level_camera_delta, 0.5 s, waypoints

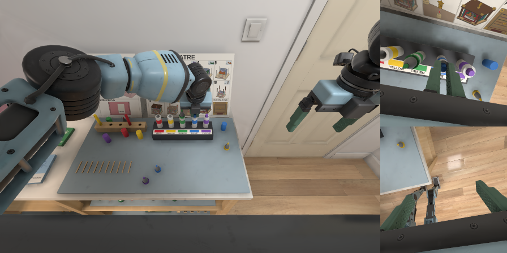R 313 300 251, 0 100 1, 100 0 0, 110. L 20 467 459, 1 97 25, 100 0 0, 11. Base. Head 0 50. Camera 1396, 0 77 64, 100 0 0

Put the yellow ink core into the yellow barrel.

R500500500 L500498500500500500518 B500500500
